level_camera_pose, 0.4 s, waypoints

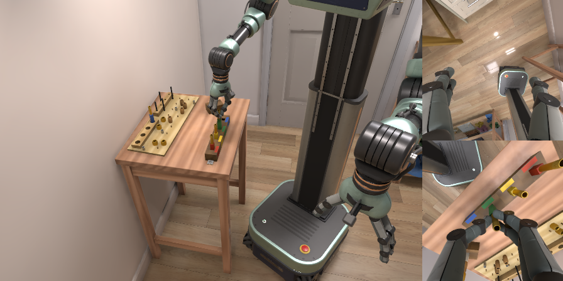R -8 737 1040, -6 100 -5, -80 -7 -59, 1, tips 0 -9 146, 12 8 147, -12 10 147. L 256 581 375, 0 100 0, -72 0 69, 126, tips 0 75 145, 12 -74 147, -12 -74 147. Base. Camera 850, -4 65 76, 100 6 0
R498684510494600495420493441001t500500500i500500500m500500500 L564645344500600500428500569126t500500500i500500500m500500500 B500500500

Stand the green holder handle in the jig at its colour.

R498688510494600495420493441000t500502500i500499500m500497500 B500500499
